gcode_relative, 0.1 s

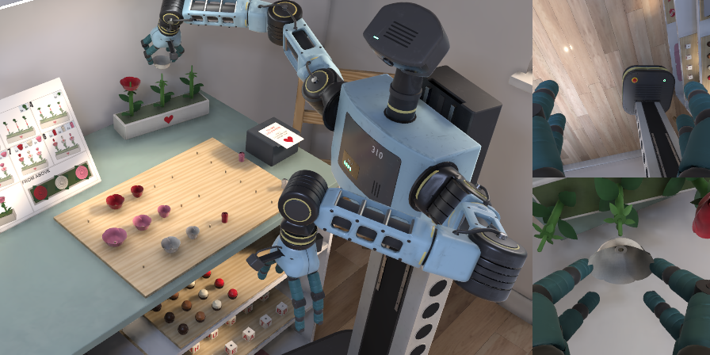R 258 -818 1027, -3 -50 -86, 100 -9 2, 52, tips 19 -34 131, 19 34 131, -19 31 131, -19 -30 130. L 447 233 1110, 0 0 -100, 0 -100 0, 112, tips 19 66 131, 19 -66 131, -19 -66 131, -19 66 131. Base. Camera 960 917 2012, -43 -67 -61, -87 49 8

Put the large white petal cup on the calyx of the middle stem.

T1 G91 G1 X0.6 Y0.2 Z-3.3 A0.0 B0.4 C0.0 S36.3
